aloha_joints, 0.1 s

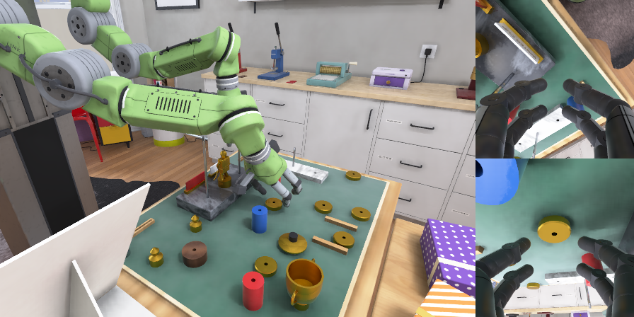R joints -10 27 18 38 49 -77 -127, 659 13 48, 25 47 -85, -88 48 0, 54, tips 19 -35 147, 18 35 146, -18 35 147, -18 -35 146. L joints -8 -15 60 61 41 -126 -9, 503 151 113, 8 4 -100, -48 88 0, 18, tips 18 17 146, 18 -17 147, -18 -17 147, -18 17 147. Torso joints 825. Base. Camera 738 -568 424, -27 85 -45, 96 29 -1
[-0.144, -0.263, 1.041, 1.067, 0.721, -2.202, -0.157, 0.14, 0.018, 0.017, 0.146, 0.018, -0.017, 0.147, -0.018, -0.017, 0.147, -0.018, 0.017, 0.147, -0.179, 0.480, 0.316, 0.664, 0.851, -1.336, -2.220, 0.43, 0.019, -0.035, 0.147, 0.018, 0.035, 0.146, -0.018, 0.035, 0.147, -0.018, -0.035, 0.146, 0.825, 0.000, 0.000, 0.000]

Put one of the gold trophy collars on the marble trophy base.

[-0.144, -0.264, 1.041, 1.067, 0.722, -2.202, -0.157, 0.14, 0.018, 0.017, 0.146, 0.018, -0.017, 0.147, -0.018, -0.017, 0.147, -0.018, 0.017, 0.146, -0.179, 0.507, 0.275, 0.636, 0.845, -1.289, -2.258, 0.43, 0.018, -0.036, 0.147, 0.018, 0.035, 0.146, -0.018, 0.035, 0.147, -0.018, -0.036, 0.147, 0.825, 0.000, 0.000, 0.000]
